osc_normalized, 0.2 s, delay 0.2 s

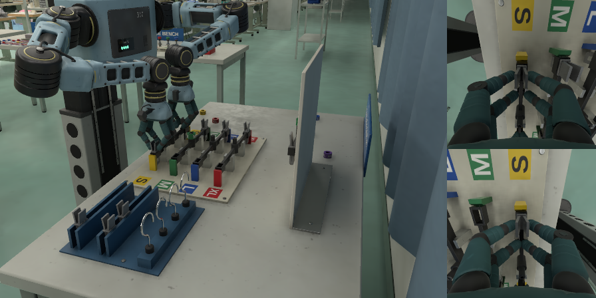R 322 -164 71, -1 -1 -100, -98 -17 1, 12, tips 19 -13 129, 19 14 130, -19 6 128, -19 -8 128. L 294 5 76, 0 0 -100, 98 19 0, 15, tips 18 15 129, 19 -16 130, -19 -12 129, -19 12 129. Base. Camera 1000 -1007 523, -44 80 -40, 88 48 0

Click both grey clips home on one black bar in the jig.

[0.045, -0.098, 0.160, 0.000, 0.000, 0.000, 0.43, 0.000, 0.009, 0.003, 0.000, 0.006, 0.000, 0.000, 0.018, 0.006, 0.000, -0.019, 0.006, 0.001, 0.001, -0.002, 0.000, 0.000, 0.000, 0.87, 0.000, -0.028, -0.014, 0.000, 0.054, -0.029, 0.000, 0.053, -0.027, 0.000, -0.053, -0.027, 0.000, 0.000, 0.000]
